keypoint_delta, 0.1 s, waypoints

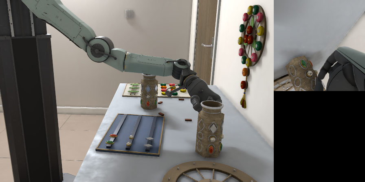R 239 326 800, -15 13 -98, 83 56 -5, 3, tips 22 40 129, 24 70 131, 8 54 76, -14 51 68. Camera 431, 0 29 96, 100 -1 0

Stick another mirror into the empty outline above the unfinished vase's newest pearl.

R502499485500504501493499501t501507497i501494497m500499500r500499500
